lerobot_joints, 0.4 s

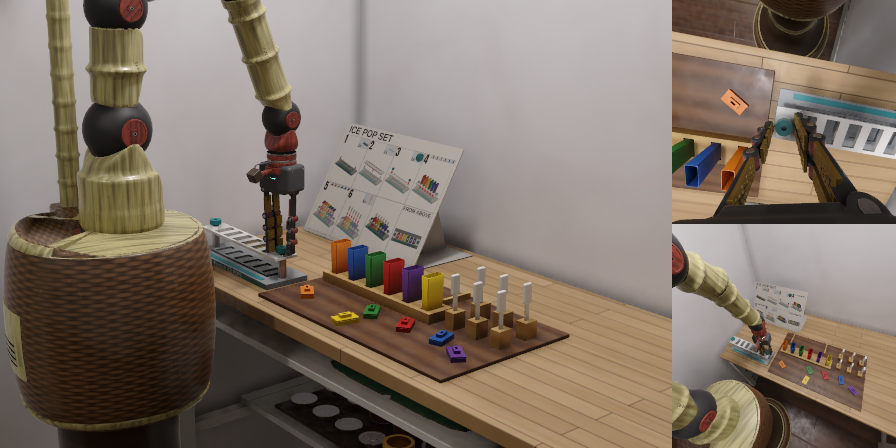R joints -17 3 44 112 0 21 -9, 404 114 93, -1 0 -100, -43 90 0, 34. Torso joints 264. Base. Camera -406 -1923 767, 40 87 -28, 91 -42 0
{"j1.pos": -16.8, "j2.pos": 2.6, "j3.pos": 43.9, "j4.pos": 112.3, "j5.pos": 0.4, "j6.pos": 21.4, "j7.pos": -9.0, "grip.pos": 26, "t1.pos": 264.4, "forward.pos": 0.0, "left.pos": 0.0, "turn_left.pos": 0.0}

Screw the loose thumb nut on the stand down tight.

{"j1.pos": -16.7, "j2.pos": 2.4, "j3.pos": 44.2, "j4.pos": 112.1, "j5.pos": 0.6, "j6.pos": 21.6, "j7.pos": -60.8, "grip.pos": 26, "t1.pos": 264.4, "forward.pos": 0.0, "left.pos": 0.0, "turn_left.pos": 0.0}
